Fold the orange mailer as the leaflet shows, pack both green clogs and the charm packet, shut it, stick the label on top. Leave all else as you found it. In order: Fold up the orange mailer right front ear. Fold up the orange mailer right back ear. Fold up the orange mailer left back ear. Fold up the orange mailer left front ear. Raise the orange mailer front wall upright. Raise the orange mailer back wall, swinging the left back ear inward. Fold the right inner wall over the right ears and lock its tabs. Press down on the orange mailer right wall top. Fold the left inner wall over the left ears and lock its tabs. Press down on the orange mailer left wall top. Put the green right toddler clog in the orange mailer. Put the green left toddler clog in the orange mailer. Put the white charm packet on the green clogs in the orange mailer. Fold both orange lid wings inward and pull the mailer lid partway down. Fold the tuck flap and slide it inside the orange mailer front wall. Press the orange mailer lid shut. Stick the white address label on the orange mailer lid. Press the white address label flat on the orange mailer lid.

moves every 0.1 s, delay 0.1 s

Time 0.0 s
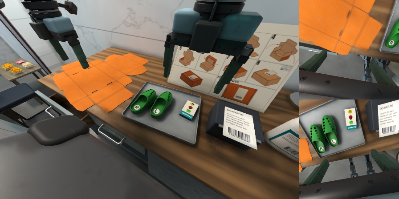C547 R527536302499600500586501449110e582497250 L434543339499600500587500450110e376501291 E530547

hold
R500497500e501504503 L500497500
R500491500e502507507 L500491500e499494500
R499484500501500500500e501505509 L500484500e499487500
R499477500e499501509 L500478500501500500500e500481499
R500472499e496496507 L499472499e501477497
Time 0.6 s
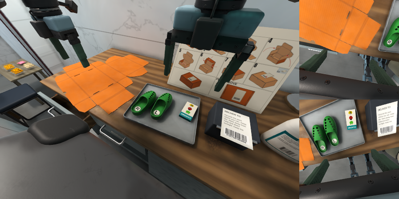C547 R527535303499600501586501449110e583503253 L435542340500600500587500450110e377503292 E530547

R500477499e496493504 L499477499e501478498
R500481500e497491503 L500481500e500480499
R500480500e496490502 L500481500e500479499
R500481500e496489502 L500480500e500479498
R500482500e496490502 L500481500e500479499
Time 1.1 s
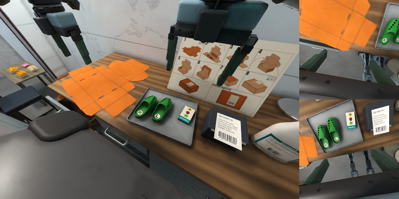C547 R529533305499600501586501449110e582510259 L436541343500600501587501450110e379502294 E530547

R500481500e495490502 L500481500e500477499
R500482501e495490502 L501482500e500476499
R500489501e497491500 L501488501499500500500e500479500
R501497501 Le500489501
R501501501 L500502501
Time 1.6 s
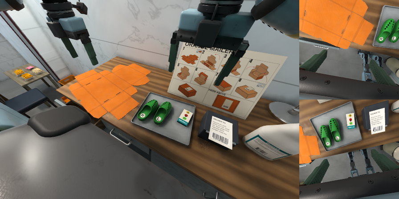C547 R531537310500600501586501449110e583517264 L439545348500600500587500450110e382502298 E530547

R500501500499500500500
hold
hold
R500499500
B500501500
B500503500
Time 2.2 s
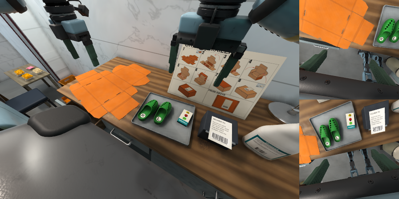C547 R532538310499600500586501449110e583517264 L439545348500600500586500450110e382502298 E530547

B499505499
B499507499
B499510499
B498512499
B498514498
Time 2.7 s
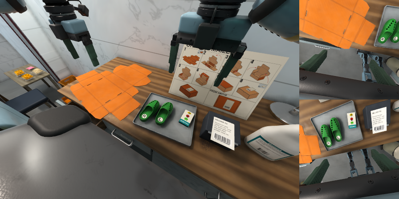C547 R532538310499600500586501449110e583517264 L439545348499600500587500450110e382502298 E530547

B498516498
B498518498
B497520498
B497522497
B497524497
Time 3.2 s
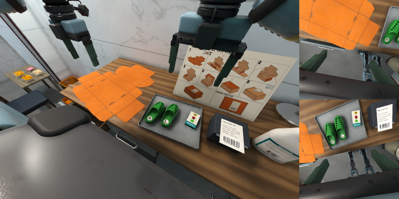C547 R532538310499600500586501449110e583517264 L439545348499600500587500450110e382502298 E530547

B497526497
B496528497
B496529497
B496530496
B496532496
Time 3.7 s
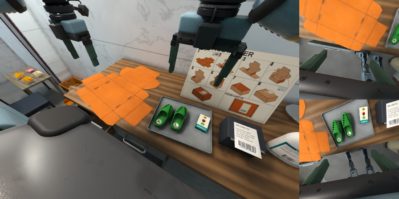C547 R532538310499600500586501449110e583517264 L439545348500600500587500450110e382502298 E530547

B496533496
B496534496
B495536496
B495537496
B495537496
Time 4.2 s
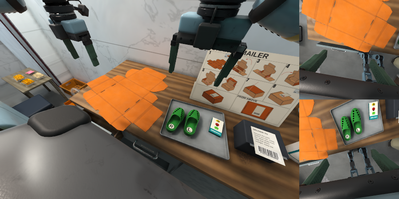C547 R532538310499600500586501449110e583517264 L439545348499600500587500450110e382502298 E530547

B495538496
B495539495
B495539495
B495539495
B495539496
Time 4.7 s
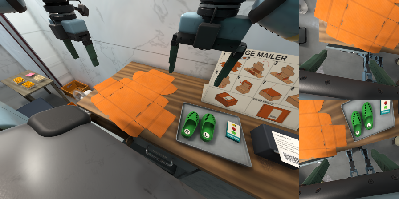C547 R532538310499600500586501449110e583517264 L439545348500600500587500450110e382502298 E530547

B495540496
B495540495
B495539495
B495539496
B495538496
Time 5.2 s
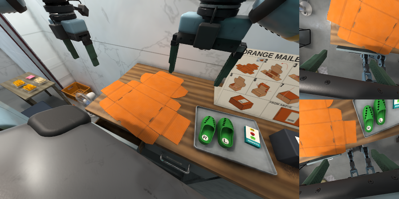C547 R532538310500600500586500449110e583517264 L439545348500600500586500450110e382502298 E530547

B495538495
B495537495
B495536496
B495535496
B496534496
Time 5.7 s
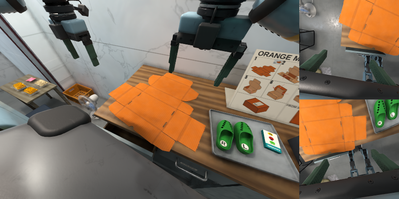C547 R532538310500600500586500449110e583517264 L439545348500600500586500450110e382502298 E530547

B496533496
B496532497
B496530497
B496528496
B496527496
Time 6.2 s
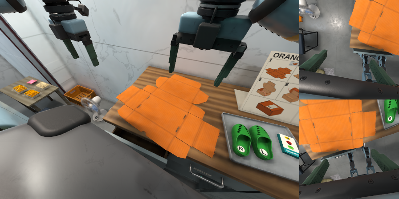C547 R532538310500600500586500449110e583517264 L439545348500600500586500450110e382502298 E530547

B497525497
B497523498
B497522498
B497520498
B498518498
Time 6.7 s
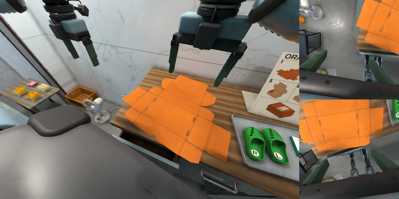C547 R532538310499600500586500449110e583517264 L439545348500600500586500450110e382502298 E530547

B498515498
B498513498
B499511498
B499509499
B499507500
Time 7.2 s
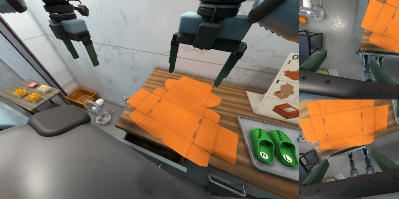C547 R532538310500600500586500449110e583517264 L439545348500600500586500450110e382502298 E530547

B499505500
hold
hold
hold
hold
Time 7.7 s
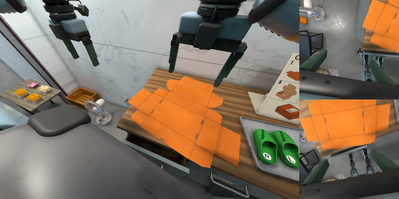C547 R532538310500600500586500449110e583517264 L439545348500600500586500450110e382502298 E530547

hold
hold
E490501
E465503
E431505
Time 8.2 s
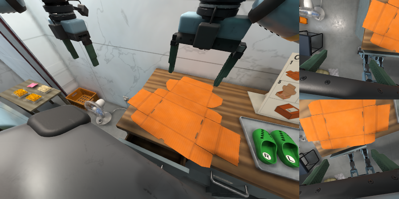C547 R531538311499600500586500450110e582517264 L438545347500600500587500451110e381502297 E530547

E402507
E388508
E393508
E416506
hold
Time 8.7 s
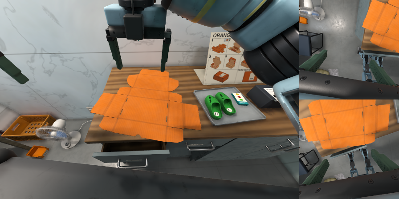C549 R491537316499600500600500495110e559517299 L392545306500600500600500496110e365501235 E502549

hold
hold
hold
hold
hold
hold
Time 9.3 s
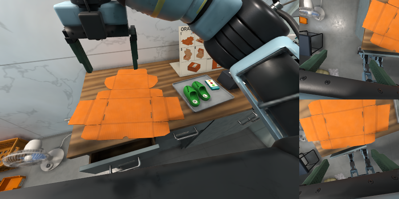C550 R477537313500600500599500512110e546516308 L382544286500600500599500514110e367501211 E492550

R507511499500501500500e513500503 L509506506500500499460
R516524498500502501500e530497505 L520513513500501497460
R524535497500503502500e540498506 L530519519500501496460
R529541496500504502500e542505506 L535522522501501496460
R529543496500504501500e540514506 L536523523501501496460
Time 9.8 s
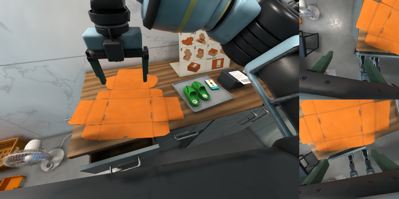C550 R485549312498600501600502509110e557516310 L391551293504600500599496512074e368499217 E492550

R529544495500503501500 L536524523501501495460
R529543495501503502500 L536523523501502494460
R529542496501504502500 L537523523501502494462
R529544496500504501500 L538524524501501495500
R528543496500504501500 L537524524501501495500
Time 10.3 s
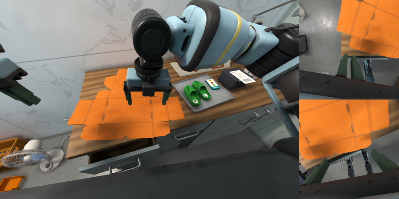C550 R501572309495600502600505502110e578526311 L412563304513599500599487510002e374494232 E492550

R526540496500503501500 L536524523501501495500
R523535496500503501500 L536523524501501495500e509509537
R518526497501502501500e521519493 L536523524501501495500e505518537
R511517499501501501500 L536524524501501495500e504526536
R506510499 L535525524501501495500e507528535
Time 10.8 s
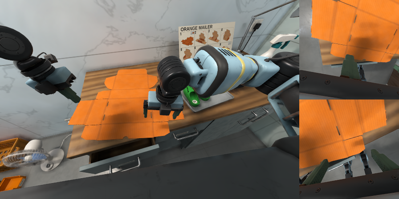C550 R514592307493600503600507497110e593540309 L432578318521598501597479507000e380498254 E492550

L535523524501501495500e509527532
L533520522501501495500e508530529
L528518519501501495500e509525524
L521514515e508518517
L514510510501500498500e505516512
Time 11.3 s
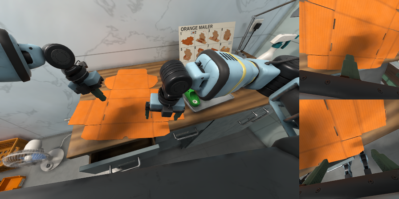C550 R515594307493600504600507496110e595542308 L450590329530595501595470505000e386513271 E492550

R500500500 L507505505e500512505
Le499505501
hold
hold
R500503501500501500490 L507508503
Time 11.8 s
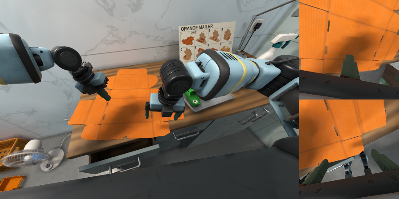C550 R515593307493600504600507496110e595542308 L453591331531595501595469505000e387518274 E492550

R499506501 L515518506
R499509502e500502500 L518529507e512520516
R500510503e500504499 L517536507e506539516
R499510502 L510538505e501545510
R499511502 L503536502e500536505
